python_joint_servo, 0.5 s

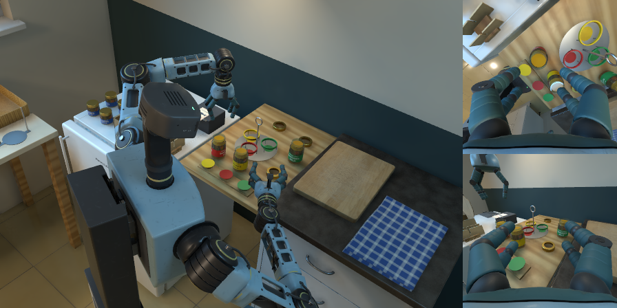R joints 45 30 -75 111 -28 -20 168, 481 121 165, 57 82 0, 82 -57 0, 75, tips 19 -45 131, 19 46 131, -19 46 131, -19 -46 131. L joints 131 69 -124 89 -77 95 1, 470 429 211, 0 0 -100, 97 -26 0, 59, tips 19 38 131, 19 -37 131, -19 -37 131, -19 38 131. Torso joints 706. Base. Camera -224 -750 1158, 41 65 -64, 86 -50 5
right.servo_j([0.780, 0.525, -1.311, 1.945, -0.494, -0.342, 2.934])
right.gripper.move(0.075)
right.move_thumb(0.019, -0.045, 0.131)
right.move_index(0.019, 0.046, 0.131)
right.move_middle(-0.019, 0.046, 0.131)
right.move_ring(-0.019, -0.046, 0.131)
left.servo_j([2.284, 1.211, -2.166, 1.554, -1.343, 1.660, 0.020])
left.gripper.move(0.059)
left.move_thumb(0.019, 0.038, 0.131)
left.move_index(0.019, -0.037, 0.131)
left.move_middle(-0.019, -0.037, 0.131)
left.move_ring(-0.019, 0.038, 0.131)
torso.move(0.706)
base.move(0.000, 0.000, 0.000)

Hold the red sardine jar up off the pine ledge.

right.gripper.move(0.074)
left.servo_j([2.155, 1.267, -2.203, 1.622, -1.411, 1.497, 0.027])
left.gripper.move(0.060)
left.move_index(0.019, -0.039, 0.131)
left.move_middle(-0.019, -0.039, 0.131)
